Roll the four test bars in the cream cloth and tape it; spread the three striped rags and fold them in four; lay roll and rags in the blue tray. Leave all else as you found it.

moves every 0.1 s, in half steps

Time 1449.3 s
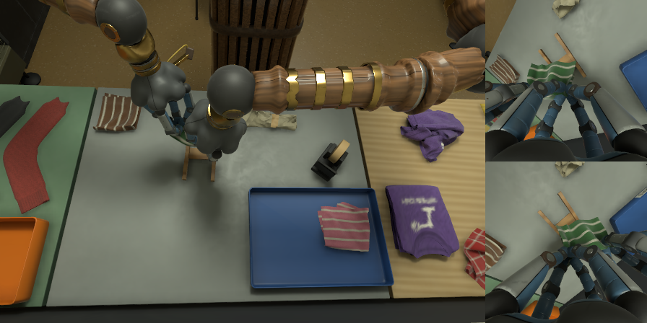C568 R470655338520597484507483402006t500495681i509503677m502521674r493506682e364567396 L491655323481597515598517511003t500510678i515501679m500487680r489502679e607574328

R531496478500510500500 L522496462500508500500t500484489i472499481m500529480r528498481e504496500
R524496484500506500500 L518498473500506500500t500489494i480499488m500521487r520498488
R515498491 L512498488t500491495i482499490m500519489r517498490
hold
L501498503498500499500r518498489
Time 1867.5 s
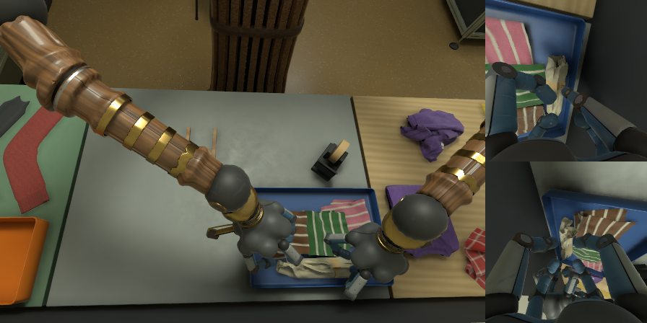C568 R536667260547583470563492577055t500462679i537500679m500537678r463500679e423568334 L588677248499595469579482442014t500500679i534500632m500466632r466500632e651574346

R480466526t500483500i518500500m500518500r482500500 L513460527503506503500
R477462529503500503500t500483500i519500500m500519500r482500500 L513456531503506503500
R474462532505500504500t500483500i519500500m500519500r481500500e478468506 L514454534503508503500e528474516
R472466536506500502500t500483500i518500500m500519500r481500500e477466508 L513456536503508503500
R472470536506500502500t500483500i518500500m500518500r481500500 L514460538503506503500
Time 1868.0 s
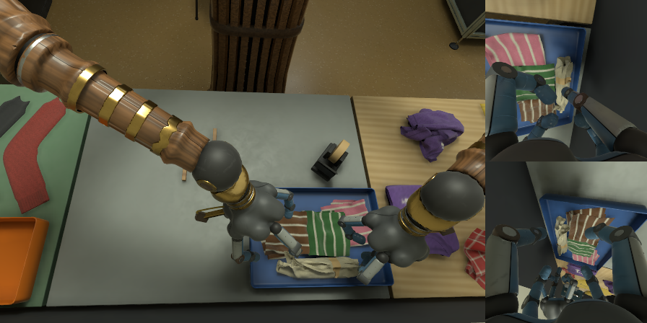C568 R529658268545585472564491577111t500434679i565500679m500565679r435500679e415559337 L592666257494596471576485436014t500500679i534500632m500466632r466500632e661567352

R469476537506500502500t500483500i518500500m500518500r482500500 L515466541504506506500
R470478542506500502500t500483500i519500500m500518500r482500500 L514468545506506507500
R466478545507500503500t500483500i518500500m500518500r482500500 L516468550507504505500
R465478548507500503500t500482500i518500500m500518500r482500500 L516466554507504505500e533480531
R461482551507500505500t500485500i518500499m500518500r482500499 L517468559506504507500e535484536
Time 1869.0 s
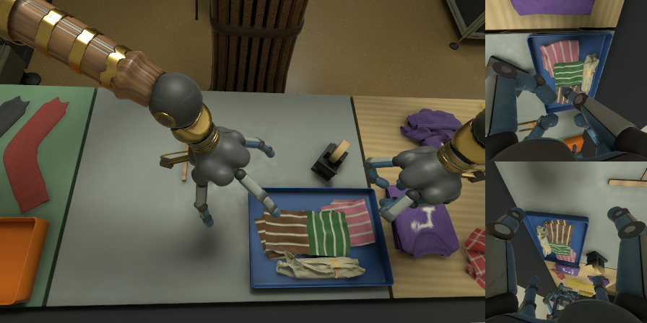C568 R509648295540590481565487575195t500390679i610500678m500610679r390500678e395545350 L601650288482596479571498429014t500500679i534500632m500466632r466500632e682558375

R459490561506500502500t500499500e468482530 L515484569505504504500
R460492559507500503500 L510486569507504505500
R459494561507500503500 L509492571508502506500
R461496564509500504500 L509496571508500506500e523498544
R459494567509500504500 L510494576508500506500e522492546
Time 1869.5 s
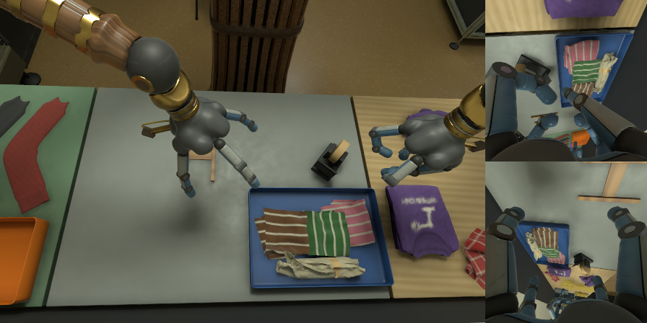C568 R500647310538591485566485574195t500390679i610500678m500610679r390500678e386540360 L603648305478596484569504428014t500500679i534500632m500466632r466500632e690557389

R457494571509500504500 L508494579509502504500
R456496575509500504500e471476538 L509494584509502504500
R455498577509500504500e473474539 L508494586510500506500
R455498577509500504500 L509496584510500506500
R459496574509498504500 L507498581509502504500
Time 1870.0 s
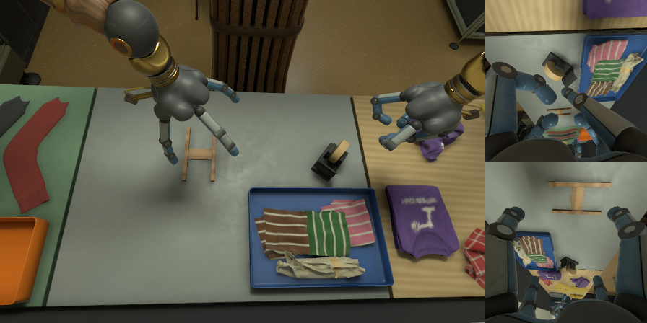C568 R487646332534594492567481572195t500390679i610500678m500610679r390500678e377534372 L606647330473596492568513428014t500500679i534500632m500466632r466500632e696555406

R460496570510498502500 L505498578509502504500
R462498566508500501500e478482543 L504496573509500504500e513492547
R467500560507500503500 L505496565507500503500e507490540
R472498551 L505498556505500504500e505494539
R479498541506500502500 L503500545505500504500
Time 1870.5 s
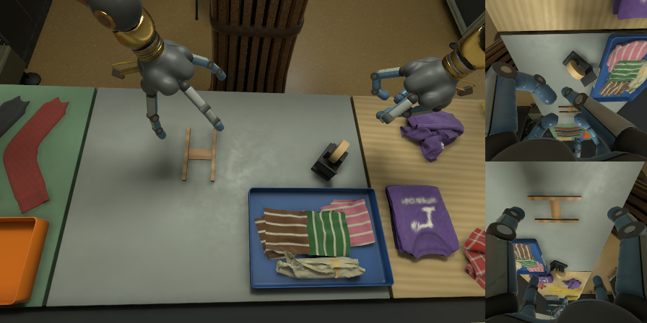C568 R478645347533594497567479571195t500390679i610500678m500610679r390500678e370529384 L607646347470595497568519429014t500500679i534500632m500466632r466500632e700554420

R482500532 L501498535
R490500518 L500500520504502502500
R497500507
hold
L499498502
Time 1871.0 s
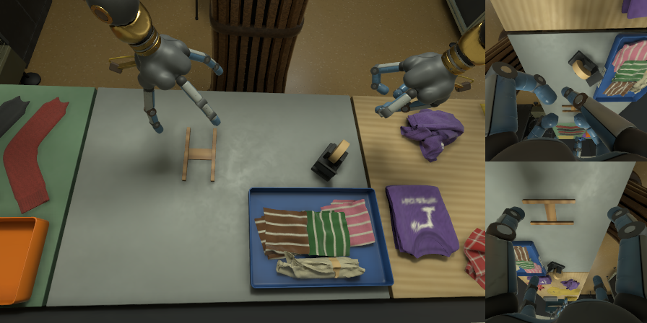C568 R476645351532595499567478571195t500390679i610500678m500610679r390500678e369528387 L608646351469595500567522429014t500500679i534500632m500466632r466500632e700554424

hold
hold
hold
R499500502
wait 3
Lt500506503i502500505m500499505r499500505
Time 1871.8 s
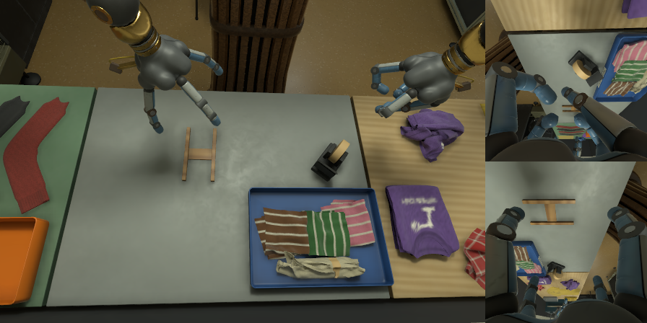C568 R476646351532595499567478571195t500390679i610500678m500610679r390500678e369528387 L608646351469595500567522429014t500500679i534500632m500466632r466500632e700553424

Lt500532510i512500525m500488525r488500525
Lt500571511i540500544m500460544r460500544
Lt500592498i559500539m500441539r441500539
Lt500575489i556501520m500444520r444500520
hold
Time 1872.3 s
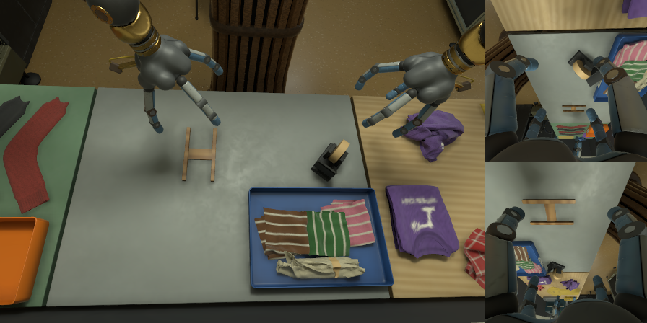C568 R476646352532595499567478571195t500390679i610500678m500610679r390500678e369528387 L608646351469595500567522429166t500595685i591500681m500409680r409500680e700553424

Li519500498m500481498r481500498
Lr491500499
Lt500502499
Lm500498500
Lt500501500
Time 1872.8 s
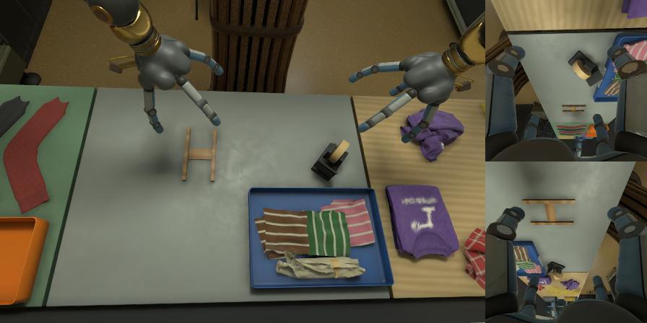C568 R476646352532595499567478571195t500390679i610500678m500610679r390500678e369528387 L608646351469595500567522429195t500610679i609500679m500391679r390500679e700553424

Lt500499500
hold
hold
hold
hold
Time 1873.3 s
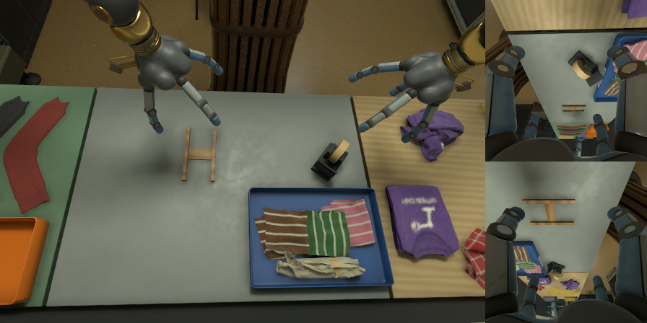C568 R476646352532595499567478571195t500390679i610500678m500610679r390500678e369528387 L608646351469595500567522429195t500609679i609500679m500390679r391500679e700553424

hold
hold
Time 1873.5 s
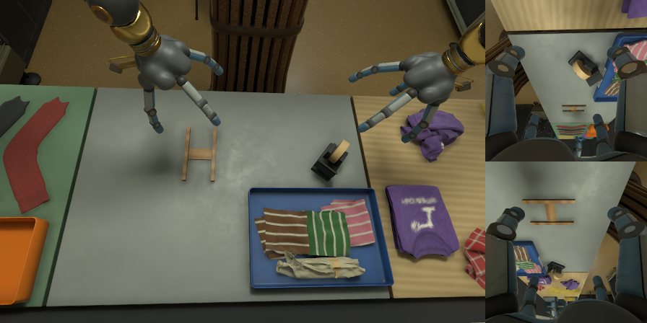C568 R476646352532595499567478571195t500390679i610500678m500610679r390500678e369528387 L608646351469595500567522429195t500609679i609500679m500390679r391500679e700553424

hold
hold
hold
hold
hold
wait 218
done
